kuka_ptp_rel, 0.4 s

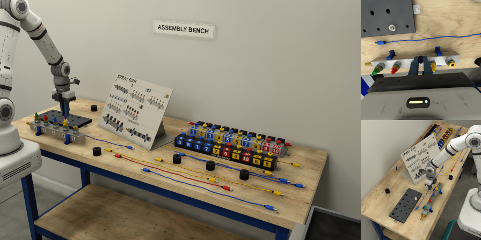R joints -6 19 129 0 32 6, 449 42 116, 0 0 -100, -1 -100 0, 12. Torso joints 547. Base. Camera -716 -1198 741, 82 43 -38, 47 -88 1

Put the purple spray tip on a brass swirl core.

PTP_REL {A1 12.40, A2 -3.86, A3 5.42, A4 -0.17, A5 -1.58, A6 -12.25}
GRIP(8.0)
